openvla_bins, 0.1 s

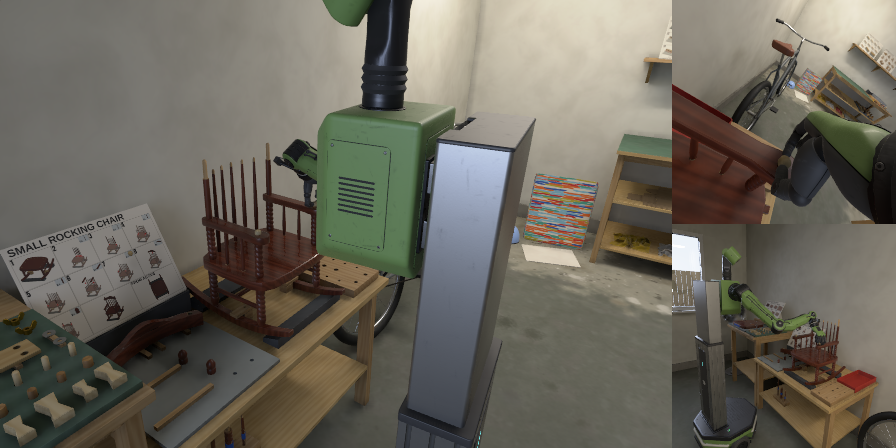R -65 -57 1488, -3 92 39, 61 -30 74, 6, tips 18 30 107, 19 58 108, 7 44 64, -10 43 57. Base. Camera 838, 3 -92 -39

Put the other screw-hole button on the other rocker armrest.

128 128 128 128 128 128 6 128 128 128 128 128 128 128 128 128 128 128 128 128 128 128
